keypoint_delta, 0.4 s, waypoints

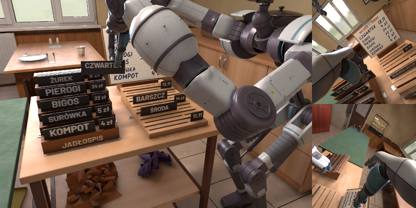R -156 -57 1051, 0 100 0, -95 0 -30, 119, tips 21 -14 152, 30 130 154, 6 130 155. L -141 210 830, -14 99 9, 38 13 -91, 0, tips 22 -47 153, 34 -67 154, 8 -67 154. Base. Camera 454, 0 42 91, 100 -1 0

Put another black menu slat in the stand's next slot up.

R500500500500501501500501501t500500500 L349463523487499493487499493t502479492i498510496m499511495
